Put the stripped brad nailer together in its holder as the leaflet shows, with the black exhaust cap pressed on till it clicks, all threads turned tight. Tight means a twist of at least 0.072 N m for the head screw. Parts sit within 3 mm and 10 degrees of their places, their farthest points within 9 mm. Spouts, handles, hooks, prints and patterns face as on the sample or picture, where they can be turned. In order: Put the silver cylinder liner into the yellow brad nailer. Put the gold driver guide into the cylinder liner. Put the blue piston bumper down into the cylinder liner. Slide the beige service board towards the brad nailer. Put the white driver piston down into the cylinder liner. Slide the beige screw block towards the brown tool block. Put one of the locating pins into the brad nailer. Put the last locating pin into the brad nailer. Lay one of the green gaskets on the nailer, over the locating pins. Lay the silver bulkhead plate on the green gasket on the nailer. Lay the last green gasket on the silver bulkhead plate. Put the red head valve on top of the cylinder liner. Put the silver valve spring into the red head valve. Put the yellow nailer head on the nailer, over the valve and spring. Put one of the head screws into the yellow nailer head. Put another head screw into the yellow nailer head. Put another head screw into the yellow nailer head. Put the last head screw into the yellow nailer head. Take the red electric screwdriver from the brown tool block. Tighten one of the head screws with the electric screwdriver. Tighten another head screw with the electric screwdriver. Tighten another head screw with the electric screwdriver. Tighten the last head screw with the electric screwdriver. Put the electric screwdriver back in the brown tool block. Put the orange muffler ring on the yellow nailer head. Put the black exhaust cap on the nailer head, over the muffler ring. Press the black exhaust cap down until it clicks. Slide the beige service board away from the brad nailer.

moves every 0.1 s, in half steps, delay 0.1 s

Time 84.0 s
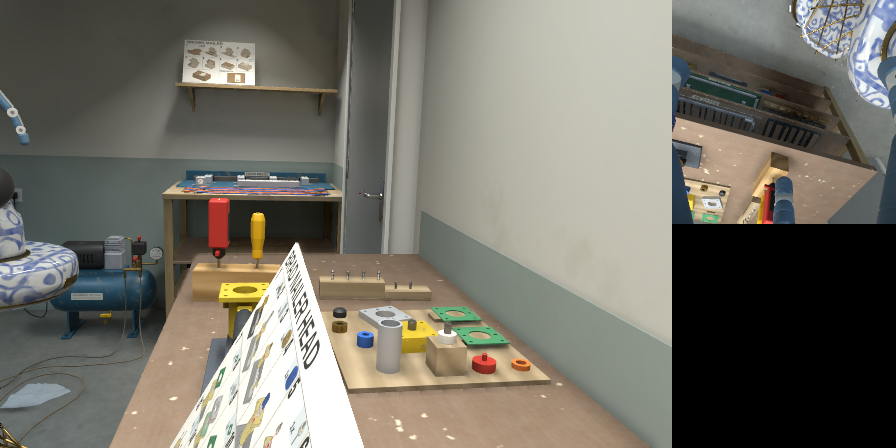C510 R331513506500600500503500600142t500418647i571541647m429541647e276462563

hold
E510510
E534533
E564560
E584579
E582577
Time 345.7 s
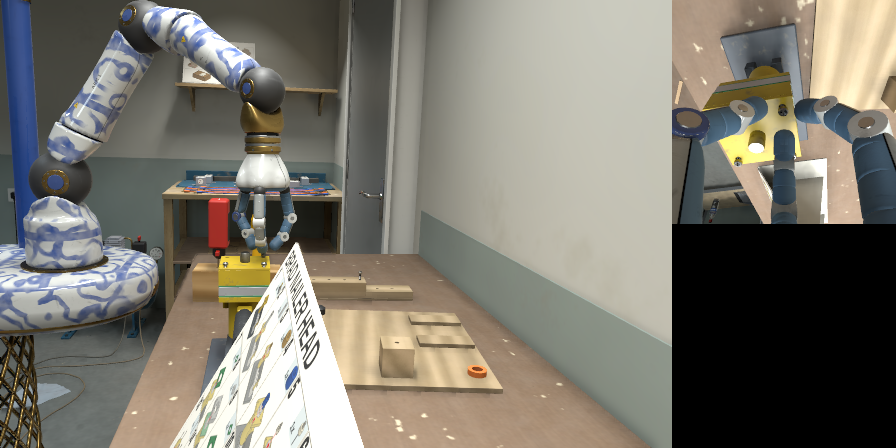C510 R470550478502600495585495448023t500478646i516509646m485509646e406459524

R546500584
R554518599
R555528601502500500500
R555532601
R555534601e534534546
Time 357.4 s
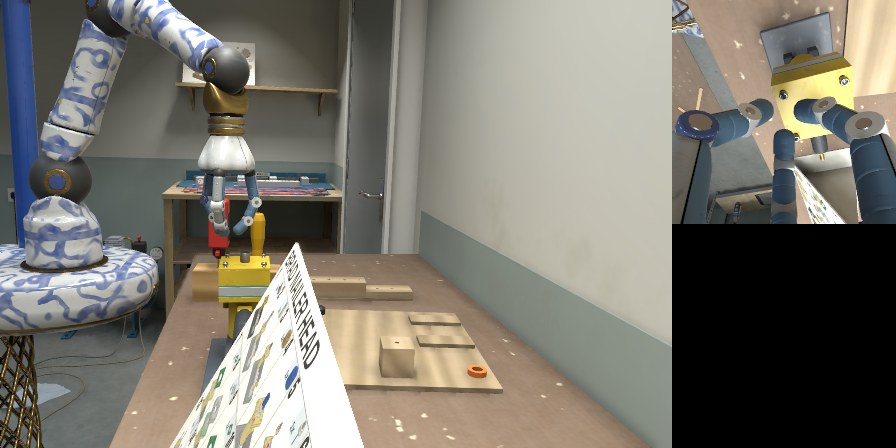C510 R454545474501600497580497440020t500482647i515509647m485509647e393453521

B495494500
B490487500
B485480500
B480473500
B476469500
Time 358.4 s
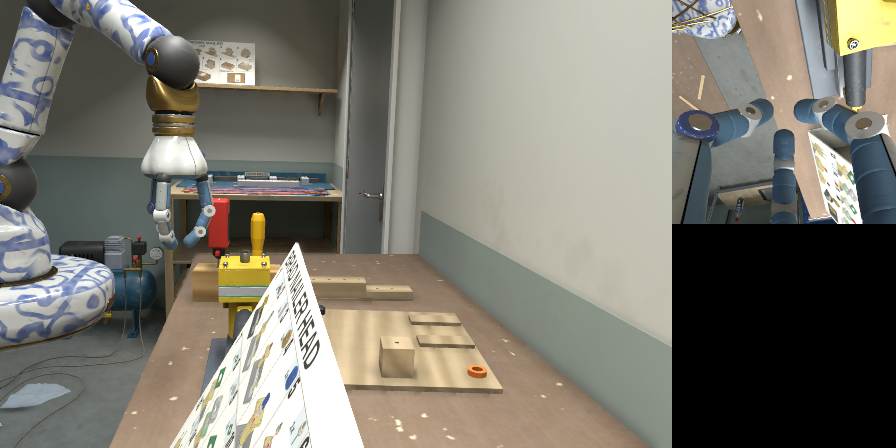C510 R439545447501600497580497440020t500482647i515509647m485509647e379453496

B477467503
B480472501
B483479499
B489487499
B495495499
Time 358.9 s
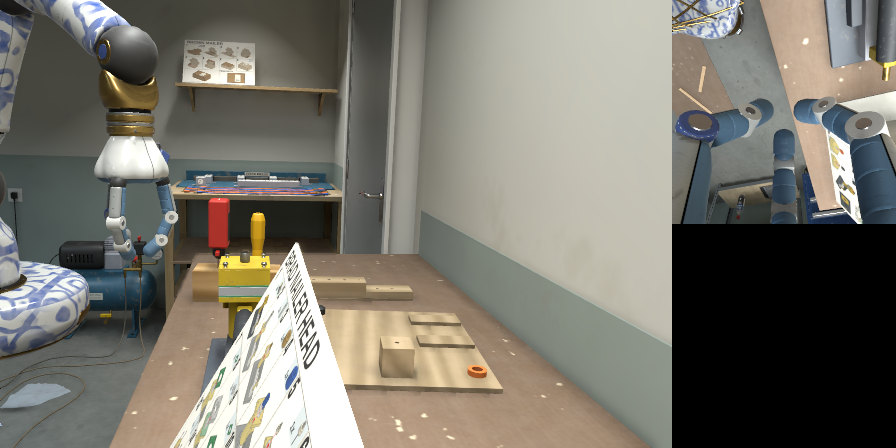C510 R431545432501600497580497441020t500482647i515509647m485509647e364451478

hold
hold
hold
hold
hold
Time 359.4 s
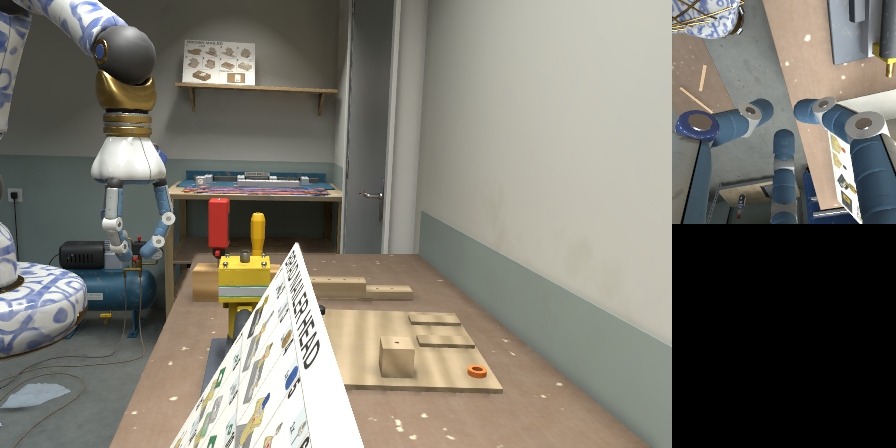C510 R430545431501600497580498440020t500482647i515509647m485509647e363451477

hold
R508492506t500499500i501501500m499501500
R523482513500498500500t500494500i506503500m494503500
R553478522500494500500t500488500i511506500m489506500
R577482529502490498500t500484500i515508500m486508500
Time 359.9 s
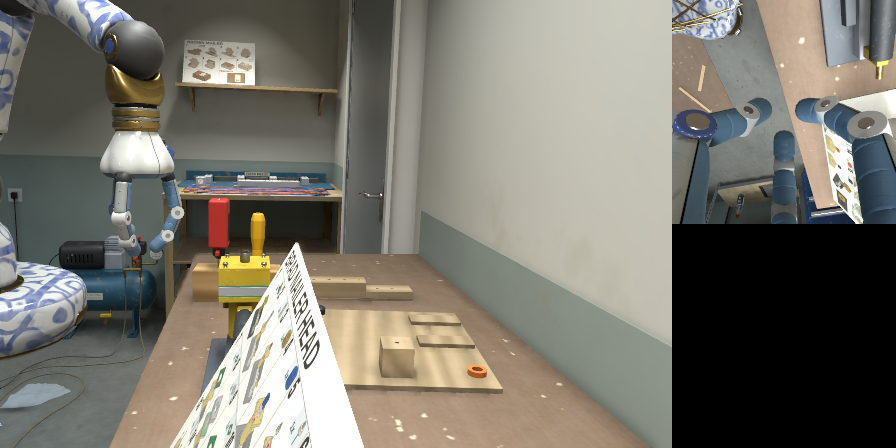C510 R434542433501600497581498441026t500479647i518510647m482510647e364451477

R595488536502488498500t500483500i516509500m484509500
R600490542502486498500
R596492554502486498500
R585492568502484496500
R560492589502484496500
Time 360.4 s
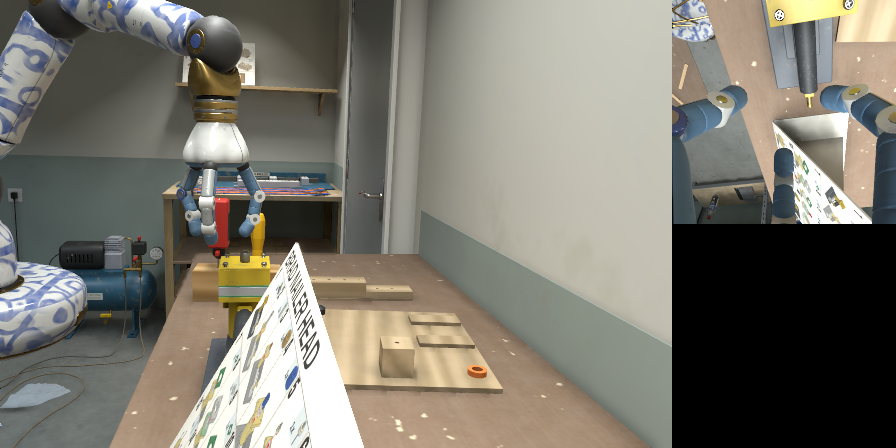C510 R462539446502600499588498452065t500460647i535520647m465520647e384460482

R534490604502482496500
R509490612502482494500e518518543
R491490614502482494500
R477490615502482496500
R469490613502482498500
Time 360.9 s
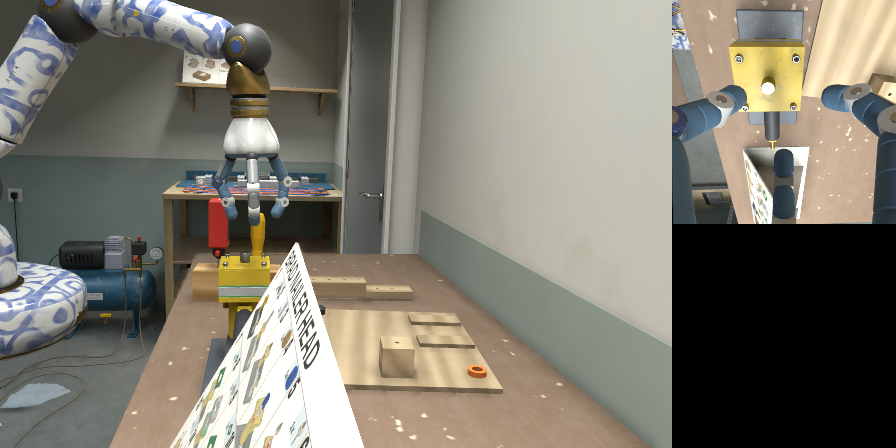C510 R466537471505600501594496465066t500460647i535520647m464520647e381459489

R463492609502482498500
R459492610502480496500
R455492608502480496500
R451492608502482498500
R451494606502484498500
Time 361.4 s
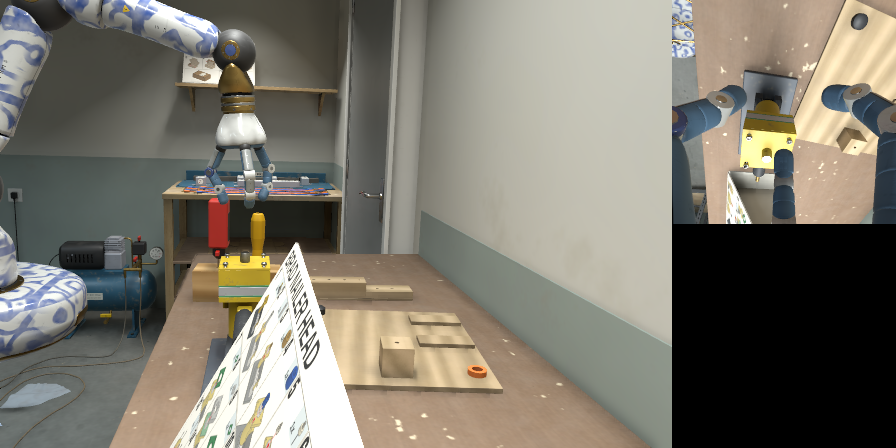C510 R456535502507600503598494484066t500460647i535520647m464520647e366454493

R449494608502482498500
R449492606502484496500
R449492606502484496500
R449496608502484498500
R449498606502486498500
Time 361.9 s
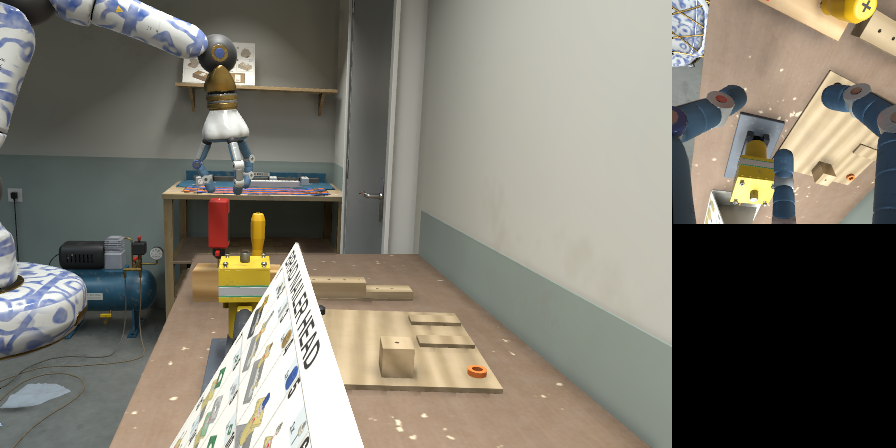C510 R445533528509599505600491497066t500460647i535520647m464520647e360452494

R452502602502488498500e517520559
R454508594502490498500
R467518567
R480522535500498500500
R489516514
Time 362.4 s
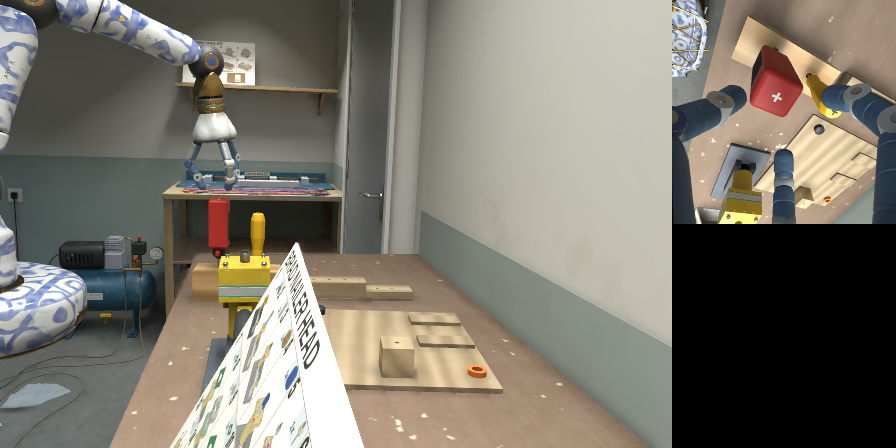C510 R436535550510599507599490505066t500460647i535520647m464520647e358453501

hold
hold
hold
hold
R494500498
R492500498
